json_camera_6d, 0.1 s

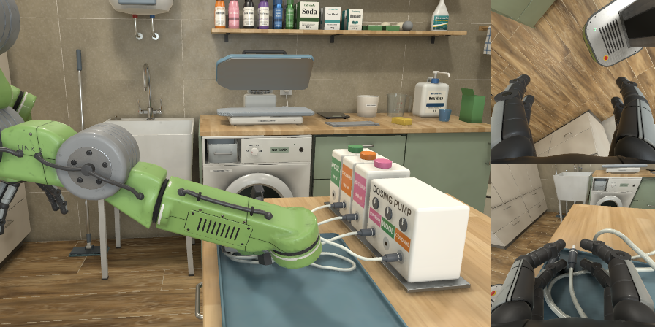R -10 147 871, -33 14 93, 93 -9 34, 21, tips 19 -18 147, 18 18 147, -18 19 147, -18 -19 147. L -495 122 956, -1 97 25, -58 20 -79, 126, tips 18 74 147, 18 -74 147, -18 -74 147, -18 74 147. Base. Camera 400, 1 -97 -26
{"right": {"position": [-0.010, 0.147, 0.871], "rotation": [-0.129, -0.987, 0.100, 0.935, -0.088, 0.344], "gripper": 0.021, "thumb": [0.019, -0.018, 0.147], "index": [0.018, 0.018, 0.147], "middle": [-0.018, 0.019, 0.147], "ring": [-0.018, -0.019, 0.147]}, "left": {"position": [-0.495, 0.122, 0.956], "rotation": [0.812, 0.152, -0.563, -0.584, 0.203, -0.786], "gripper": 0.126, "thumb": [0.018, 0.074, 0.147], "index": [0.018, -0.074, 0.147], "middle": [-0.018, -0.074, 0.147], "ring": [-0.018, 0.074, 0.147]}, "base": [0.000, 0.000, 0.000]}

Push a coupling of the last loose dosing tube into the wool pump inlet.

{"right": {"position": [-0.010, 0.146, 0.872], "rotation": [-0.122, -0.988, 0.094, 0.941, -0.085, 0.328], "gripper": 0.021, "thumb": [0.019, -0.018, 0.147], "index": [0.018, 0.019, 0.147], "middle": [-0.018, 0.019, 0.147], "ring": [-0.018, -0.021, 0.147]}, "left": {"position": [-0.495, 0.122, 0.956], "rotation": [0.812, 0.153, -0.563, -0.584, 0.204, -0.786], "gripper": 0.126, "thumb": [0.018, 0.074, 0.147], "index": [0.018, -0.074, 0.147], "middle": [-0.018, -0.074, 0.147], "ring": [-0.018, 0.074, 0.147]}, "base": [0.000, 0.000, 0.000]}
